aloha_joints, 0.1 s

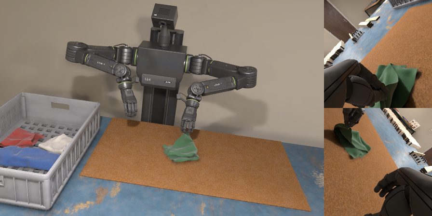R joints 104 49 -103 124 69 -56 49, 471 -84 118, 0 0 -100, 82 58 0, 40, tips 13 13 105, 18 66 105, 3 66 105, -10 66 102, -23 68 92. L joints 101 58 -108 125 50 -61 72, 508 179 84, 8 -1 -100, -99 14 -8, 0, tips 13 -37 105, 21 -38 104, 6 -41 107, -11 -38 103, -24 -40 92. Torso joints 625. Base. Camera 1873 167 807, -91 -7 -41, -12 99 10
[1.763, 1.015, -1.890, 2.180, 0.866, -1.061, 1.255, 0.00, 0.013, -0.037, 0.105, 0.021, -0.038, 0.104, 0.006, -0.041, 0.107, -0.011, -0.038, 0.103, -0.024, -0.040, 0.092, 1.808, 0.847, -1.790, 2.165, 1.201, -0.974, 0.851, 0.50, 0.013, 0.013, 0.105, 0.018, 0.066, 0.105, 0.003, 0.066, 0.105, -0.010, 0.066, 0.102, -0.023, 0.068, 0.092, 0.625, 0.000, 0.000, 0.000]

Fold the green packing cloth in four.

[1.811, 1.018, -1.883, 2.120, 0.963, -1.024, 1.147, 0.00, 0.014, -0.056, 0.096, 0.016, -0.029, 0.099, 0.004, -0.033, 0.102, -0.011, -0.038, 0.103, -0.023, -0.040, 0.092, 1.809, 0.847, -1.789, 2.165, 1.202, -0.975, 0.851, 0.50, 0.013, 0.013, 0.105, 0.018, 0.066, 0.106, 0.003, 0.066, 0.106, -0.011, 0.066, 0.102, -0.023, 0.068, 0.092, 0.624, 0.000, 0.000, 0.000]
